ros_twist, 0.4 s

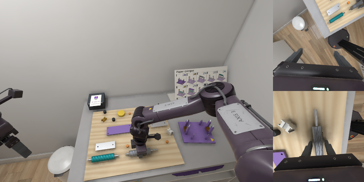R 443 -151 30, 0 -1 -100, -99 17 0, 42. L 453 272 351, 0 0 -100, -71 -70 0, 110. Base. Camera 137 -27 741, 73 -25 -64, -32 -95 0

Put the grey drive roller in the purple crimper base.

right_twist: {linear: {x: 0.000, y: 0.000, z: 0.000}, angular: {x: 0.00, y: 0.00, z: 0.00}}
right_gripper: {position: 0.020}
left_twist: {linear: {x: 0.000, y: 0.000, z: 0.000}, angular: {x: 0.00, y: 0.00, z: 0.00}}
left_gripper: {position: 0.110}
cmd_vel: {linear: {x: 0.000, y: 0.000}, angular: {z: 0.000}}
